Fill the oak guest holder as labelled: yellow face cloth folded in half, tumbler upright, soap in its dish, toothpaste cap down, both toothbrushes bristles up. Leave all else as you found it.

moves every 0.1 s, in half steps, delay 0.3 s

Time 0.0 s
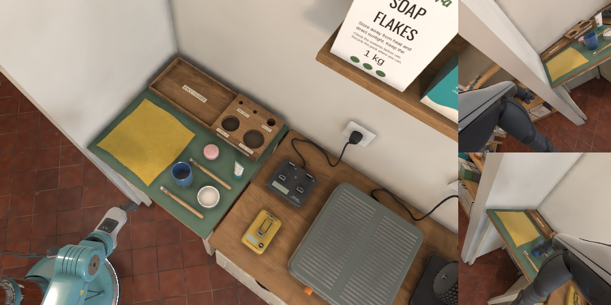C567 R435726288500600500533500594096t515488623i521606624m504606625e414658196 L345712307500600500467500406096t515512623i521394624m504394625e264674278

hold
B501498500
B502492500
B504484499
B507475499
B509467499
B511461498
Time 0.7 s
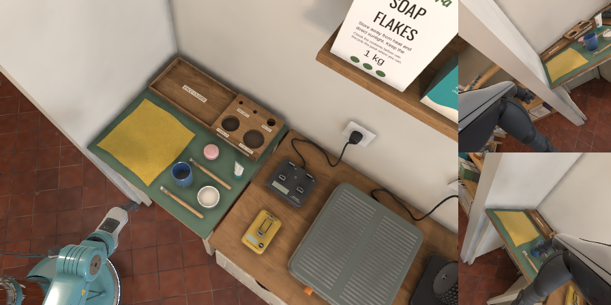C567 R436726287500600500533500594096t515488623i521606624m504606625e416658196 L347712307500600500467500406096t515512623i521394624m504394625e265674278

B513455498
B514449498
B515444498
B517441498
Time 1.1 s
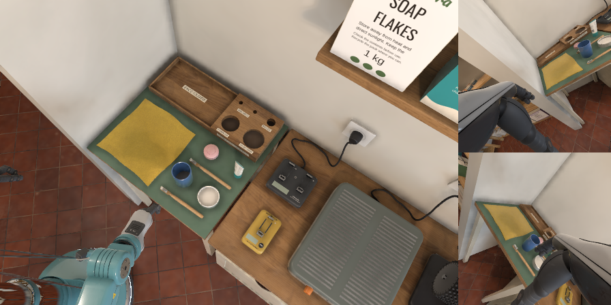C567 R453726286500600500534500594096t515488623i521606624m504606625e430658195 L364712305500600500466500406096t515512623i521394624m504394625e280674277

B518438498
B518436497
B518435497
B518435497
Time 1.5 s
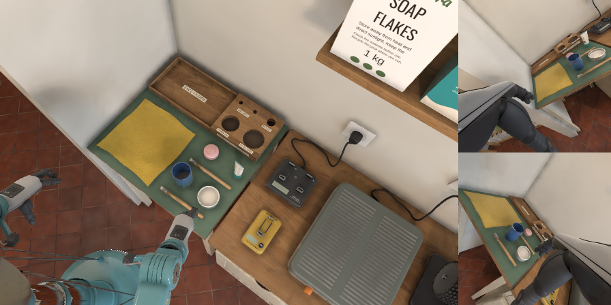C567 R480726283500600500534500594096t515488623i521606624m504606625e455658192 L391712303500600500465500406096t515512623i521394624m504394625e306674276

B518437498
B517439498
B516442498
B515445498
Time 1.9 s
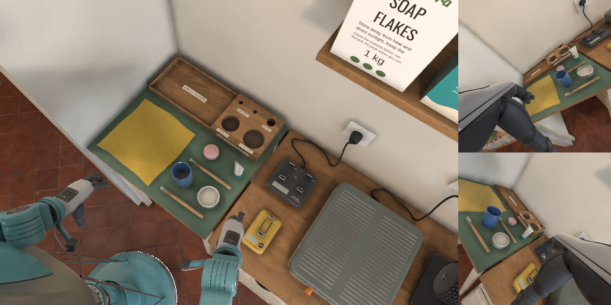C567 R511726279500600500535500594096t515488623i521606624m504606625e485658189 L422712300500600500465500406096t515512623i521394624m504394625e337674274

B514450498
B512456498
B510463498
B508470499
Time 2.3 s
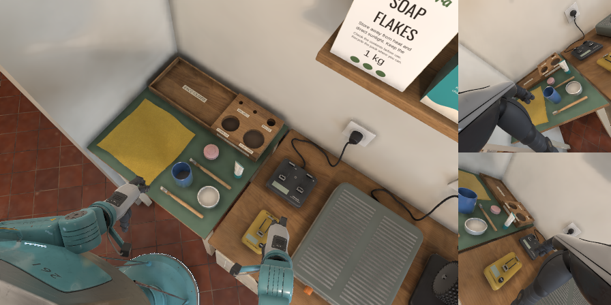C567 R538726276500600500536500593096t515488623i521606624m504606625e512658186 L449712298500600500464500407096t515512623i521394624m504394625e364674272

B507478499
B505485499
B502493500
hold
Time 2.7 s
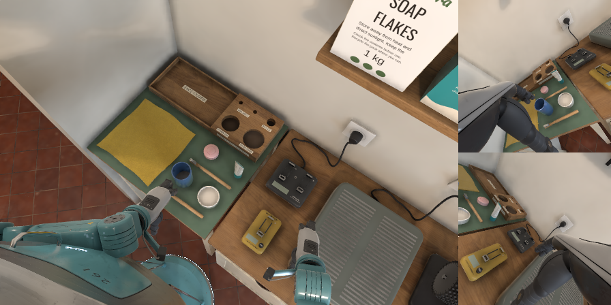C567 R555726274500600500536500593096t515488623i521606624m504606625e530658183 L466712296500600500464500407096t515512623i521394624m504394625e382674270

hold
hold
hold
hold
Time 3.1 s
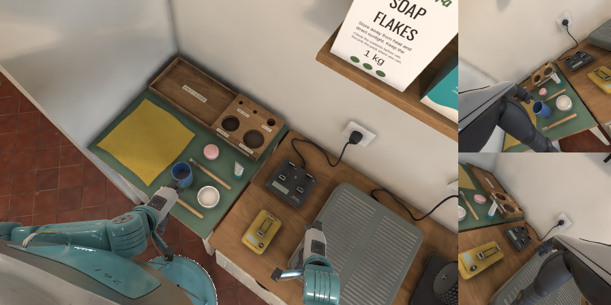C567 R557726274500600500536500593096t515488623i521606624m504606625e534658183 L468712296500600500464500407096t515512623i521394624m504394625e386674270

hold
hold
R488490507t500501500i500499500m500499500 L495494509t500499500i500501500m500501500
R479480517t500506501i500494501m500493500 L491484519t500494501i500506501m500507500
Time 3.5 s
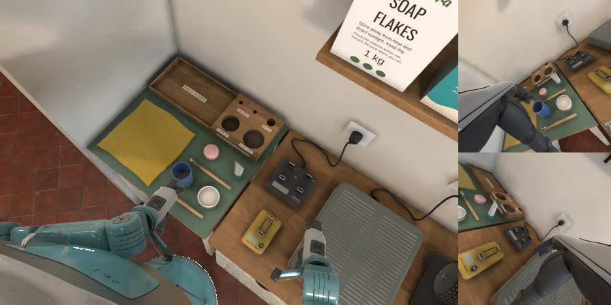C567 R557726274500600500536500593096t515488623i521606624m504606625e534658183 L469712296500600500464500407096t515512623i521394624m504394625e386674270

R464466533t500511501i500489501m500488500 L483474533501502502500t500489501i500511501m500512500
R448454546t500515501i500486501m500488500 L475464545t500485501i500514501m500512500
R436444555499500498500t500513500i500488500m500488500 L469456556501502502500t500487500i500512500m500512500
R431440557t500503500i500499500m500499500 L465450562501502502500t500497500i500501500m500501500
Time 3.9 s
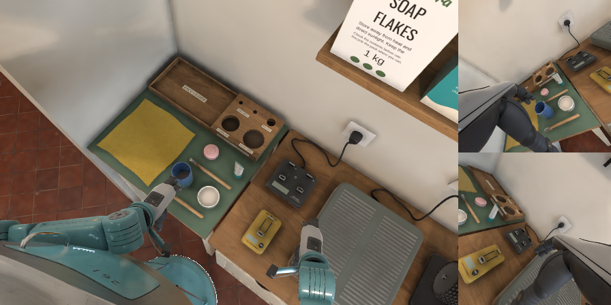C567 R554723276500600500536500593095t515492624i521601625m504602625e533659184 L467710299500600500463500407095t515508624i521399625m504398625e386674271

R430438560t500514500i500491500m500494500 L466448564501504502500t500486500i500509500m500506500
R430438560t500503500i500496500 L464446565502504504500t500497500i500504500
R430438560t500503500i500497500 L465446567t500497500i500503500e483480553
R430438560497498499500t500504500i500498500 L465446567499502503500t500496500i500502500
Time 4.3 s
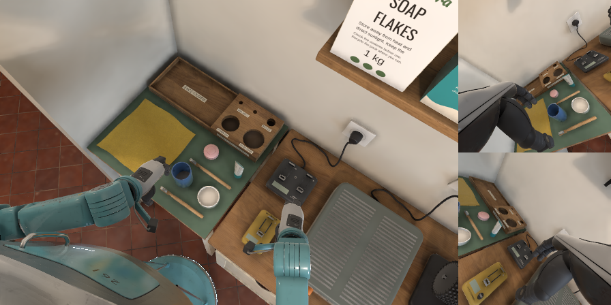C567 R539709290501600500536500593070t515505625i521590626m504592625e527666195 L460698313499600501461500408070t515495625i521410626m504409625e381672281

R430438560t500499500i500500499m500498500 L465446567499502503500t500501500i500499500m500502500
R431438559 L465446567502504504500
R431438557i500501500 L464448565i500499500m500501500
R429436558t500498500e478492598 L466446564501502502500t500502500
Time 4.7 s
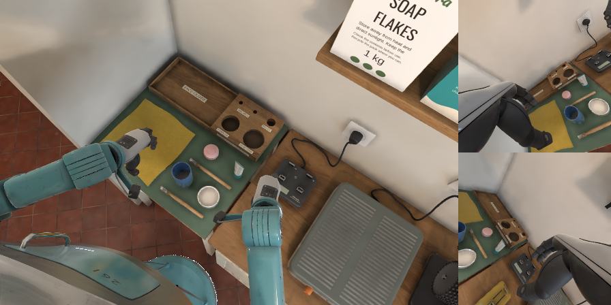C567 R525697301502600499536501593060t515511625i521585626m504587625e523671207 L453688325497600501459499409060t515489625i521415626m504413625e378668289

R430438560499500498500e504476602 L464446565501502502500
R430438560e519462607 L465446567502504504500
R431438559e517454608 L465448567
R431438559e510444606 L465446567501502502500
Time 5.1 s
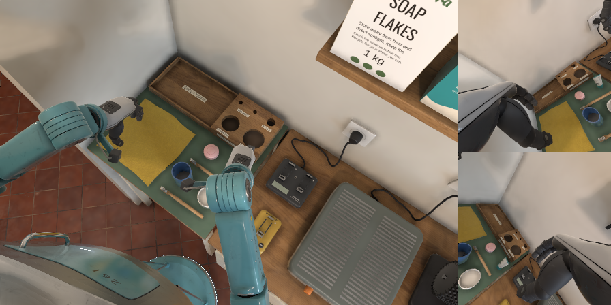C567 R510684314502600499536501593061t515509625i521585625m504585625e518671228 L445676340495600502457500410062t515491625i521414626m504415625e375663298

R429438558e502434603 L464446565501502502500
R429438558498498501500e494426600 L464446565501504502500
R431438557e487420594 L465448567502504504500
R431436557500500500500e480412586 L465446567
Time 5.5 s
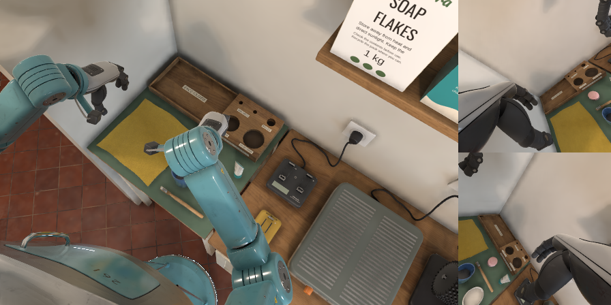C567 R495670327503600498536501593062t515509625i521585625m504585625e521662251 L438664354493600503455499411062t515491625i521414626m504415625e373656307

R431436559e474406578 L464446565501502502500
R429438558e467400570 L464446565501502502500
R429438558500498500500e460398560 L466448564503502503500
R431438557e453392552 L467448561503504503500
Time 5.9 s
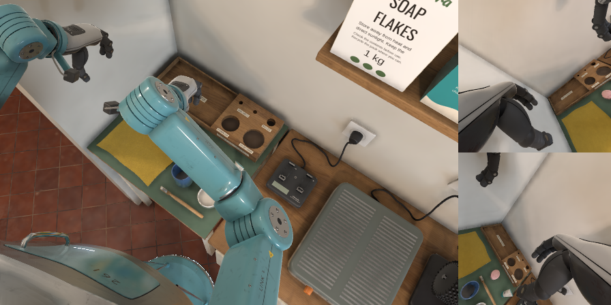C567 R480657340504600497536501593062t515509625i521585625m504585625e518644272 L430653369491600503453499412062t515491625i521414626m504415625e372647315

R434440556e447394539 L469452556
R442446548e444404528 L473458550501502502500
R456460536501500502500e454426515 L481470536
R472476522e469448509 L488482522
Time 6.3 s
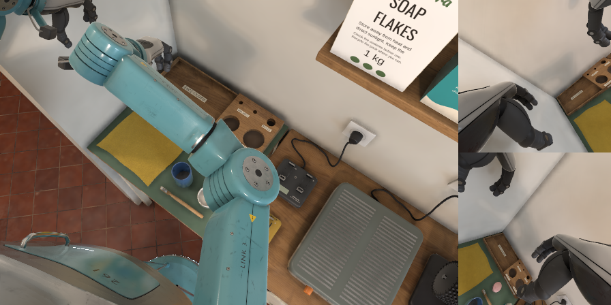C567 R463642354505600496536502593062t515509625i521585625m504585625e506615288 L422640384490599504451499413062t515491625i521414626m504415625e371635324

R488488512 L494490511
hold
hold
hold
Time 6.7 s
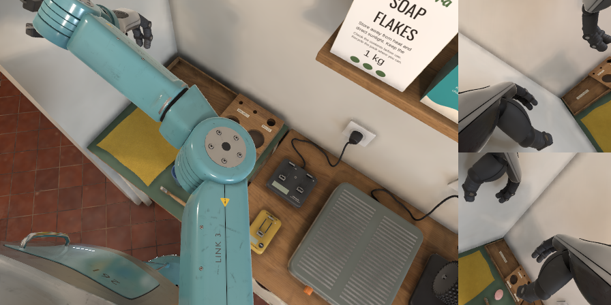C567 R456636359504600496536502593062t515509625i521585625m504585625e499604290 L419636390489599504451498413062t515491625i521414626m504415625e372631326

hold
R500504500 L500504500
R500510500e497518499 L500510500
R500516500e493528499 L500516500e499516498
R498524501e493534499 L500524500e500524500
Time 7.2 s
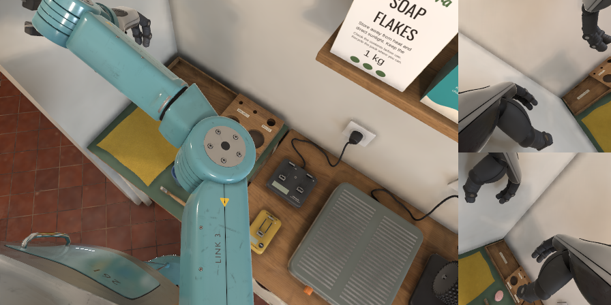C567 R456636360504600497536502593062t515509625i521585625m504585625e499604290 L419635390489599505451498413062t515491625i521414626m504415625e372630326

R500528500e494538500 L500530500e501530502
R500534500e496544500 L500534500e501536502
R500540500e496548500 L500540500e501542502
R500546500e496552500 L501546502e500546500
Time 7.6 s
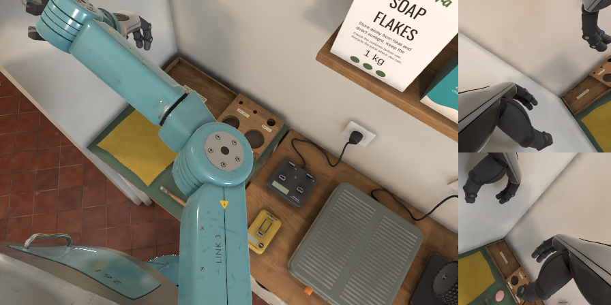C567 R456639360504600497536502593062t515509625i521585625m504585625e498609290 L419639390489599505451499413062t515491625i521414626m504415625e372634326

R500552500e496556500 L501552502e499548498
R500552500e496556500 L500550500e499548498
R500548500e496552500 L500546500e499546498
R500542500e496546502 L500542500e500542500
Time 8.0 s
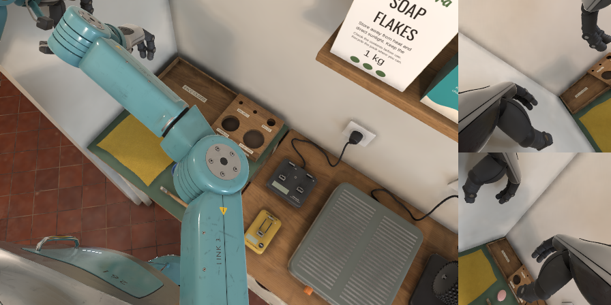C567 R456648360504600497536502593062t515509625i521585625m504585625e497619290 L419648390489599505451499413062t515491625i521414626m504415625e372643326

R500540500e498544501 L500540500e500542500
R500540500e498544501 L500540500e498542501
R500538500e496544502 L500538500e499540503
R500540500e496546502 L500540500e501542502
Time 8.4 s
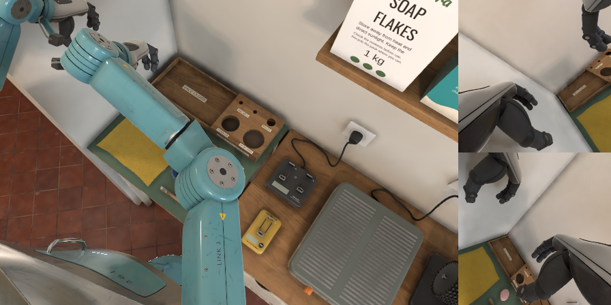C567 R456659360504600496536502593062t515509625i521585625m504585625e497633290 L419659390489599505451499413062t515491625i521414626m504415625e372655326

R500540500e498544501 L500540500e501542502
R500542500e498544501 L500542500e500542500
R500538500e498542501 L500536500e499538503
R500536500e499542503 L500536500e499540503
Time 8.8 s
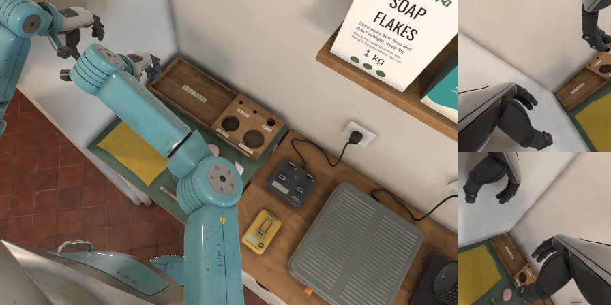C567 R456667360504600497536502593062t515509625i521585625m504585625e496641290 L419667390489599505451499413062t515491625i521414626m504415625e372661326

R500542500e499546503 L500542500e499544503
R500542500e499546503 L500542500e501544502
R500540500e499546503 L500540500e501542502
R500540500e499544503 L500540500e499540503
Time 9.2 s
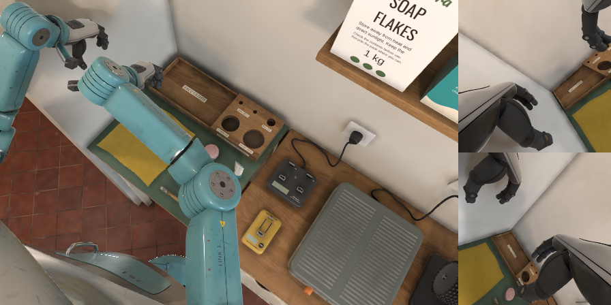C567 R456676360504600497536502593062t515509625i521585625m504585625e496650290 L419676390489599505451499413062t515491625i521414626m504415625e372670326

R500542500e499544503 L500542500e499542503
R500540500e497544503 L501540502e500542504
R500540500e497546503 L501540502e500542504
R500540500e498544505 L500538500e500542504
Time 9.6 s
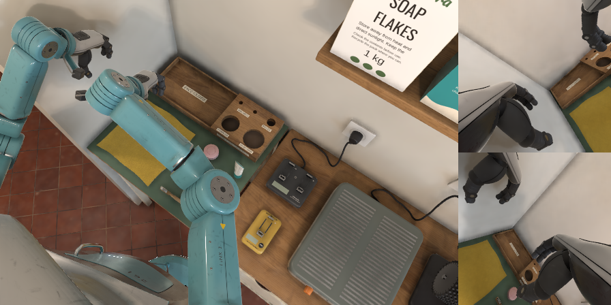C567 R456685360504600497536502593062t515509625i521585625m504585625e496660291 L419685390489599505451498413062t515491625i521414626m504415625e372680327

R500538500e500544504 L500538500e500542504
R500538500e498544505 L500540500e500542504
R500542500e498546505 L500544500e499544503
R500542500e500546504 L500542500e500544504
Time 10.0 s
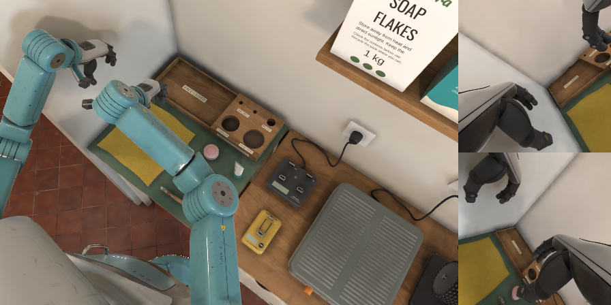C567 R456694360504600496536502593062t515509625i521585625m504585625e496670291 L419693390489599505451499413062t515491625i521414626m504415625e372689327

R500540500e498546505 L500538500e500542506
R500540500e498546505 L500540500e500542506
R500540500e498544505 L500540500e500542504
R501536502e499542507 L500536500e500540506
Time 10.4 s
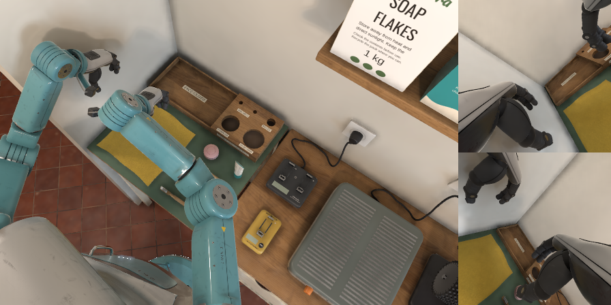C567 R456703360504600497536502593062t515509625i521585625m504585625e496683293 L419703390489599505451499413062t515491625i521414626m504415625e372701328

R500540500e499546507 L500540500e500542506
R500542500e500548506 L500542500e498544505
R500540500e499548507 L500540500e499542507
R500540500e499548507 L500538500e500542506
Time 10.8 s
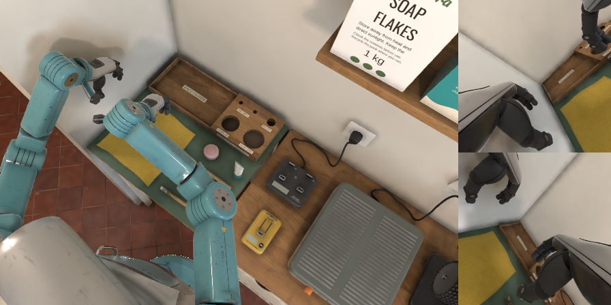C567 R456712360504600497536502593062t515509625i521585625m504585625e496693294 L419712390489599505451499413062t515491625i521414626m504415625e371710329

R500542500e499548507 L500540500e500544506
R500538500e499548507 L500540500e499544507
R500540500e497550508 L500540500e499544507
R500540500e497550508 L500540500e499544507
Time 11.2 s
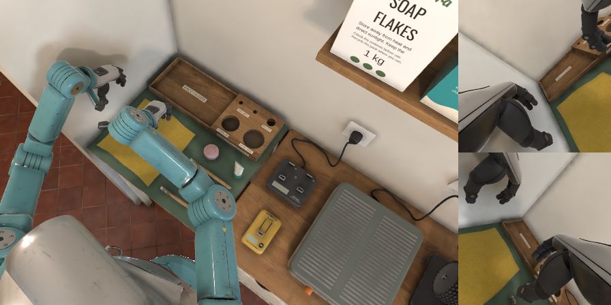C567 R456720360504600497536502593062t515509625i521585625m504585625e496701295 L419719390489599505451499413062t515491625i521414626m504415625e371717330

R500538500e497550508 L500540500e499544509
R500534500e498548510 L500534500e500542511
R500530500e496544510 L500528500e501538513
R500522500e494534507 L500522500e501528508
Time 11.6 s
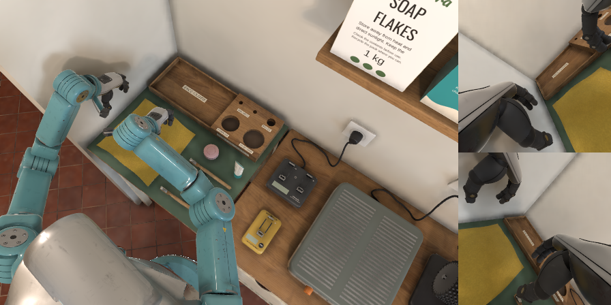C567 R456728360504600497536502593062t515509625i521585625m504585625e496712296 L419728390489599505451499413062t515491625i521414626m504415625e371727332

R499514498e494524502 L499514498e500518504
R499508498e494516500 L499508498e499510503
hold
R500502500 L500502500
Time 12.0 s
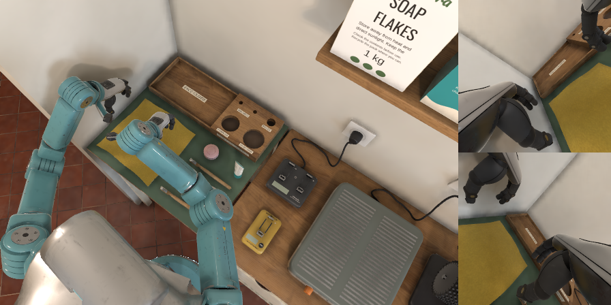C567 R457735360504600497536502593062t515509625i521585625m504585625e495722298 L419735390489599505451499413062t515491625i521414626m504415625e371735334

hold
hold
hold
R500516500e509502501 L501516502
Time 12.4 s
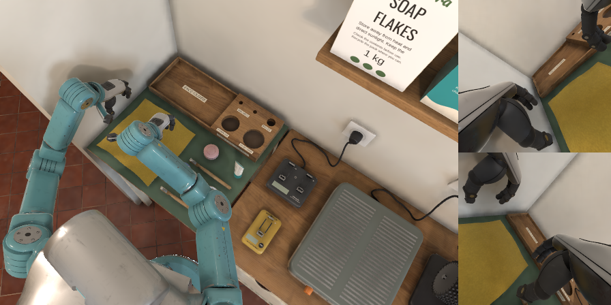C567 R456735360504600497536502593062t515509625i521585625m504585625e495724298 L419735390489599505451499413062t515491625i521414626m504415625e371736334

R500534500e517506499 L500534500
R500558500e527512497 L500560500500502500500
R498582501e535516496 L498582501
R498600501e535516496 L498600501
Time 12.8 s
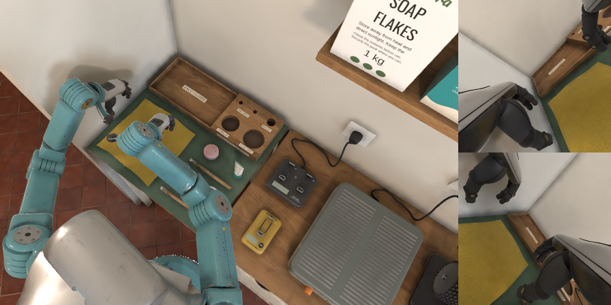C567 R456738360504600497536502593062t515509625i521585625m504585625e496724298 L419738390489599505451498413062t515491625i521414626m504415625e370738333

R500604500500500500500e532512498 L498604501
R500592500e523506499 L500594500
R500574500e515502500 L500576500
R500550500e509498501 L500550500
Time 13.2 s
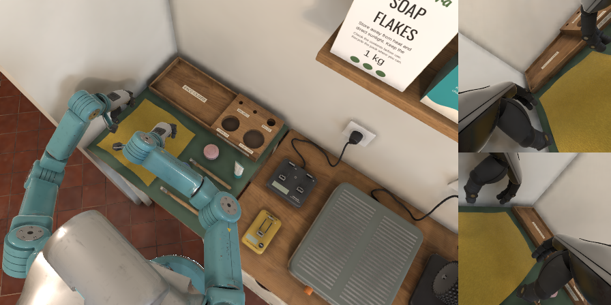C567 R456753360504600497536502593062t515509625i521585625m504585625e502727297 L419753390489599505450498413062t515491625i521414626m504415625e367744327

R500528500e504498500 L500528500
Re501498502
R500506500
hold
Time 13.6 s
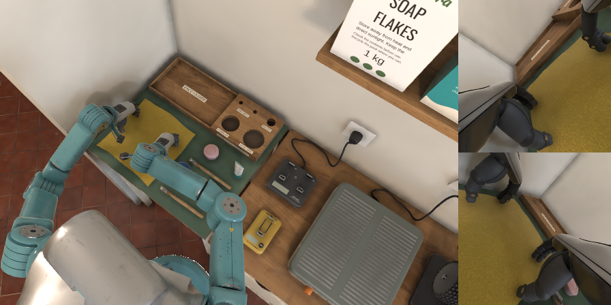C567 R456770360505600497536501593062t515509625i521585625m504585625e506727297 L419770390489599505450499413062t515491625i521415626m504415625e365751320

hold
R503506501t500504500i500495500m500495500 L500506500t500496500i500504500m500505500
R503506503 L502506504
R504506505497502499500m500495500 L504506505i500504500m500505500
R504506505t500504500i500495500m500495500 L504506505t500496500i500505500m500505500
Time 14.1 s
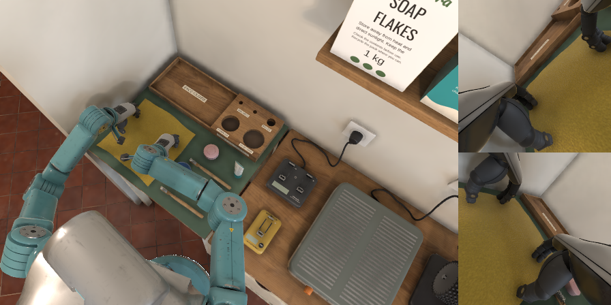C567 R456770360504600497536501593062t515508625i521585625m504585625e506727297 L419770390489599506450499413062t515492625i521415626m504415625e365751320

R506506504t500504500i500495500m500495500 L504506505t500496500i500505500m500505500
R507506506t500505500i500495500m500495500 L504506505t500496500i501505500m500505500
R509506505i500495500m500495500 L504506505t500496500i501505500m500505500
R508506503i500495500m500495500 L504506505t500496500i501505500m500505500
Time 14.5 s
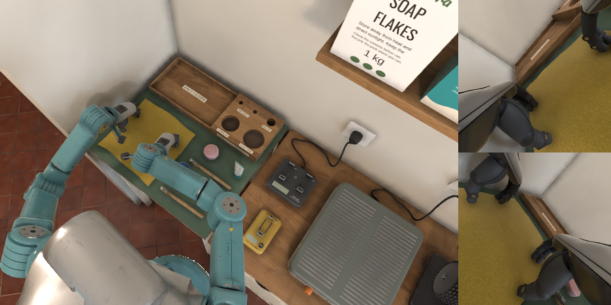C567 R456770361505600497536501593056t515510625i521581625m504581625e506727297 L419770391489599506450500413056t515490625i521418625m504420625e366751321

R509506505t500505500i500495500m500495500 L504506505t500495500i500505500m500505500
R509506505i500495500m500495500 L506508504t500495500i500505500m500505500
R509508505t500505500i499495500m500495500 L506506504t500495500i500505500m500505500
R509506505t500505500i499495500m500495500 L506506504t500495500i501505500m500505500
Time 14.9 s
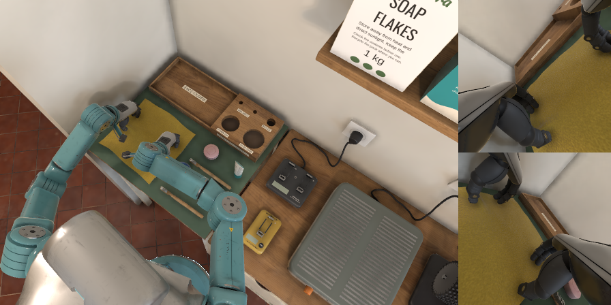C567 R457770362505600497536501593049t515512625i522577625m504576625e506727297 L420770392489599506450500413048t515487625i521423625m504426625e367751321

R509506505t500506500i499495500m500495500 L506508504t500494500i501505500m500506500
R509508505i500495500m500495500 L506508504t500494500i501505500m500506500
R509508505t500506500i500495500m500495500 L505506502498502501500t500494500i500505500m500506500
R509506505t500507499i500495500m500495500 L505506502t500493499i500505500m500506499
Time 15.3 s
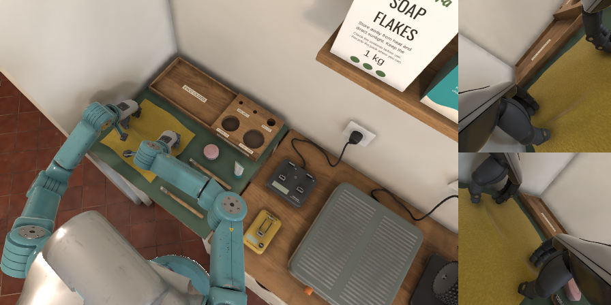C567 R458770363504600497536501593042t515514625i522572625m504570625e506726298 L421770393489599506450499413039t515484625i520429625m504431626e368751322

R510506504t500508499i499495500m500495500 L508508503t500492499i500505500m500506499
R510508504t500508500i499494500m500495500 L508508503i501505500m500506500
R511508506t500506500i499494500m500495500 L508508503t500494500i501505500m500505500
R511506506t500506500i500494500m500495500 L508508503t500494500i501505500m500505500
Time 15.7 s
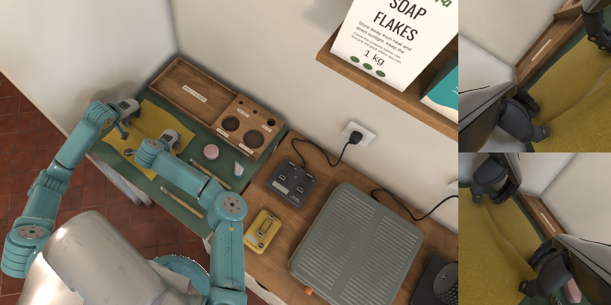C567 R458770364504600497536501593034t515517625i522566626m504565625e506726298 L421770394489599506450500414029t515480625i520433625m504438626e369750323

R510508504t500508500i500494500m500495500 L508508503t500494500i501505500m500506500
R510508504t499508500i500494500m500495500 L508508503t500493500i500505500m500505500
R510508504t499506499i500493499m499495499 Lt500492499i500505500m500506500
R508508503t499503499i499492499m499494500 Lt501496499i500505500m500506499
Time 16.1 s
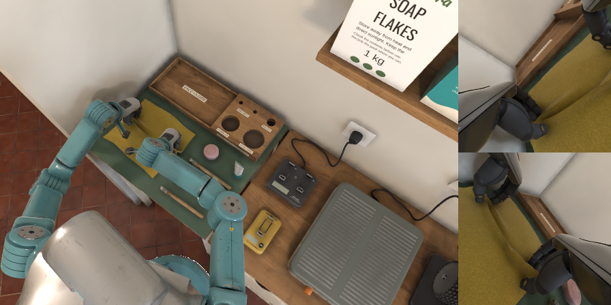C567 R459770365504600497536501593023t516521625i521560626m505559625e506726298 L422770396489599506450500413018t515475625i521439625m504444625e370750324

Ri499493499m500495500 L504508498i500506500
Ri499493499m500495500 Li501506499m500504499
Rt500505499i500496499m500499499 Li501507498
Rt501519495i499489495m500495497 Lt501488497i500507497m500503498
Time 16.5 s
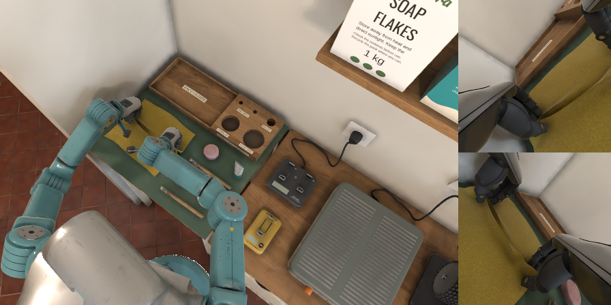C567 R460770366504600497536501593014t515525625i522555626m504553625e506726298 L423770396489599506450500414010t514472625i521444626m504450626e371750324

Rt503532490i498481491m501491495 Lt503475493i498514494m501507496
R504500498t504536485i497477488m501489494 L503500497t504464486i497521490m501511494
R504488498e508488503 L501490497t505463484i498522489m501512493
R504466498502500499500t504532485i498478488m501489494e515468509 L500468500502500499500t506464484i498521489
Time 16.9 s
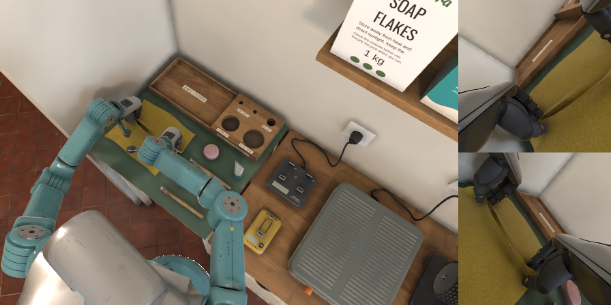C567 R460770366504600497536501593007t515529624i521551626m504550625e506726298 L423770397489599506450500414008t514473625i522448625m504452626e371750324

R501440497508500499500t504533485i497477488m501488494e519448514 L498440501507500497500t505463484i498521489m500513493
R499420498510498498500e521430515 L497420499511500495500
R499412498512498497500t504533485i497476487m502488494e519414514 L497412499513500495500t505463483i497522488
R502410499514500496500e516418508 L500408500512500493500t506462483i497523488
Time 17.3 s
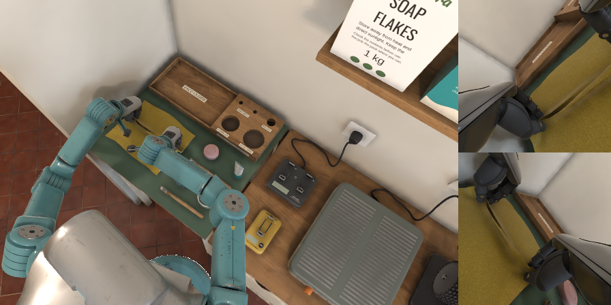C567 R461767366505600497536501593001t515533624i521549625m504549624e508723299 L424767396489599506449499414003t514469624i521451625m505452625e371749325

R503408501514500498500e514422503 L503408501512498493500
R514414514516498498500m502488494e519432499 L512414514516498491500
R530422531520496496500e524450496 L526424530520498490500i496524488
R543444547523496497500e532474493 L541446546521498489500
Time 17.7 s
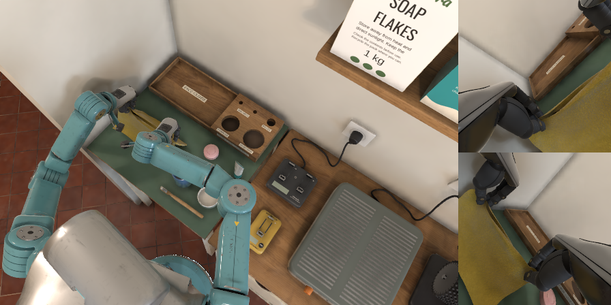C567 R461749366507600507536491593000t516534624i521549625m503547625e512706301 L423749396494599515450510414002t514469625i521451625m504452626e370744329

R556466561524496496500t504534484e536490492 L553468560523498488500
R563486569527496493500e534512492 L558486567525496487500t506461482
R567500572528494488500 L562498570528496484500
R567506572529494486500 L562504571531496481500
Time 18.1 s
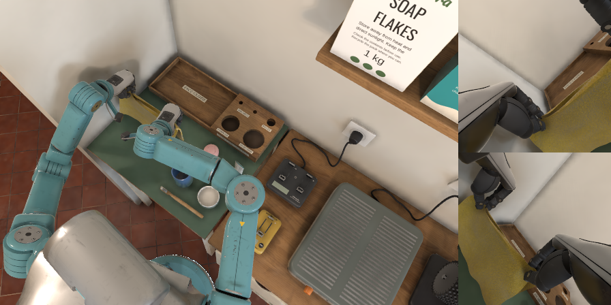C567 R467732372509597522533477591000t516534624i521549625m504547625e517695301 L429732402501596528452525416002t514469625i522452625m504452626e375739334

R567506572531494485500 L562508570531498481500
R565508573531494485500m502488493 L562508570532496482500i496524487
R568508574531494485500e510524498 L561508572532496482500
R564512571529494486500i496476487e504524498 L559510569529496481500
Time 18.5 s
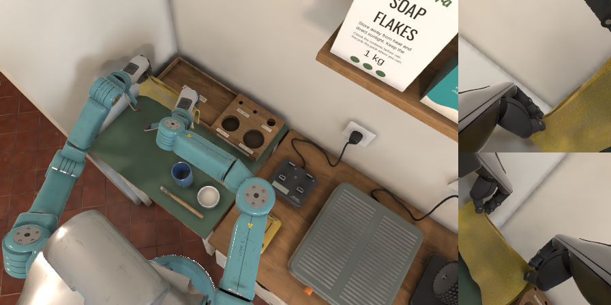C567 R481730388515590541527457586000t516534624i521549625m503547625e523698299 L443730418511588546459546421002t514468625i522452625m504452626e385740335

R560514566527494487500e496528500 L555516564525496483500
R553522558520494490500e484532502 L547522556521496487500
R542530549513496495500e473536503 L538532549514498492500t506462483
R531532537507498497500t503534484e470538502 L529532538
